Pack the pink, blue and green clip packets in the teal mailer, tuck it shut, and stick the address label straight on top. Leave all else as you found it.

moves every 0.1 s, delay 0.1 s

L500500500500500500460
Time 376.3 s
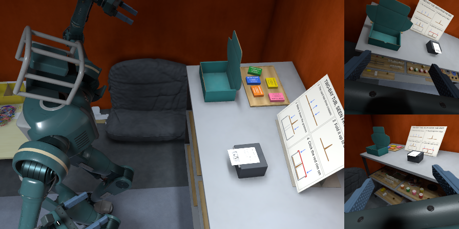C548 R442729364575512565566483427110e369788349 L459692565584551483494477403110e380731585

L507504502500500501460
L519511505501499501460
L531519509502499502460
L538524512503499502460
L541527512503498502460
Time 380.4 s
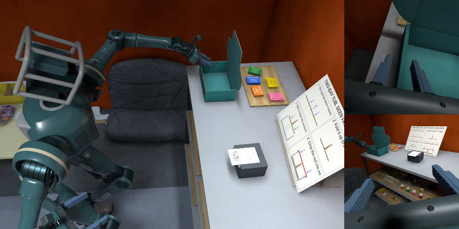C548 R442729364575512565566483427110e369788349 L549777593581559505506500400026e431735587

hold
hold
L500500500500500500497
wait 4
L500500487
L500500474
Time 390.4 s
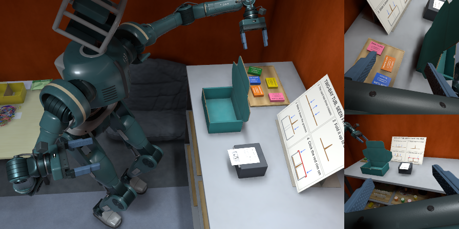C548 R441704396593512536537483409110e367763406 L597729563517571431403500477092e515708600

B503509492
B503509491
B503510491
B503510491
B503510491
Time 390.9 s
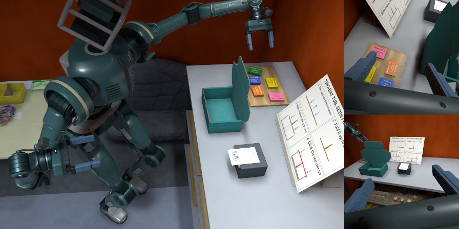C548 R441704399594512532534483408110e368763412 L604729560514571431402500480092e524708601

B503510491
B503510491
B503510491
B503509491
B503509491
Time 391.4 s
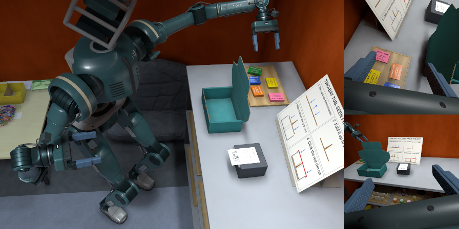C548 R442704402595512529531483407110e369763417 L609730558512571430401500483092e530708601

B503508492
B503508493
B502507494
B502507494
B502506495
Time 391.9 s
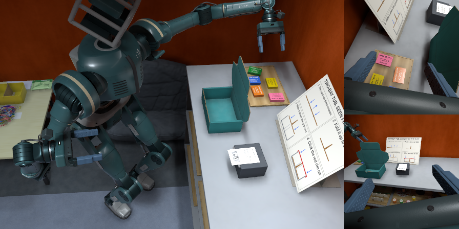C548 R442704405596512526528483406110e371763422 L615730555510571430401500486092e538708601

B502505495
B501504496
B501503497
hold
hold
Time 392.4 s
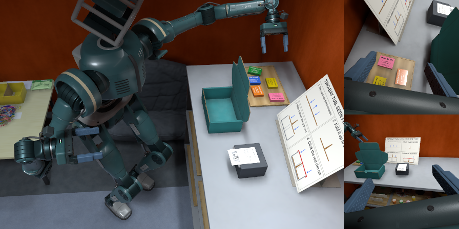C548 R443704406596512525527483405110e371763424 L617730554509571430401500488092e540708601

hold
B500501499
hold
B501502498
B501502498
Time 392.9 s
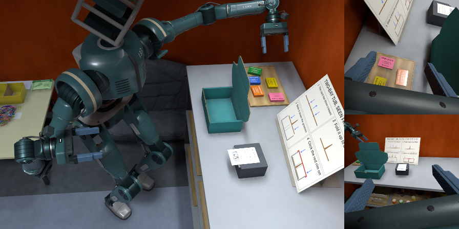C548 R443704406596512525526483405110e371763424 L618730553509571430401500488092e541708601

B501503498
B501503498
B501503497
B501504496
B501504496
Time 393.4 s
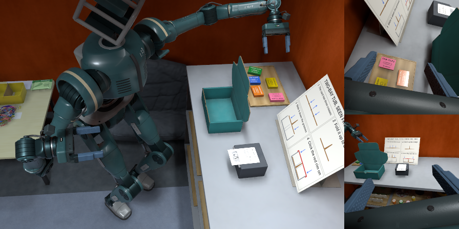C548 R443704407596512524526483405110e372763426 L619730553508571430401500489092e543708600

B501504496
B501504496
B502505496
B502505496
B502505495
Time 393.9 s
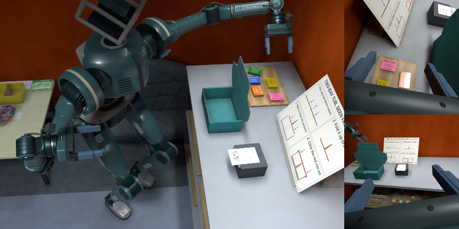C548 R443704408597512522524483404110e372763428 L622729551507571430400500491092e546708600

B501505495
B501505495
B502505496
B502505496
B501505496
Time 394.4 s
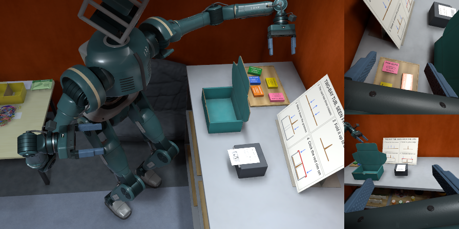C548 R444704410597512520522483404110e373763432 L625730549505571430400500492092e551708600

B501504496
B501504496
B501504496
B501504497
B501503497
